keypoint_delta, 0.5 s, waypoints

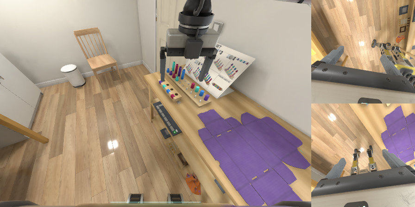R 83 187 277, 0 100 0, 100 0 0, 110. L -512 143 127, 0 100 0, 100 0 0, 110. Base. Head 0 49. Camera 1341, 0 75 66, 100 0 0

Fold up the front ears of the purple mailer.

R500500500 L500500500 B505500496 E500496
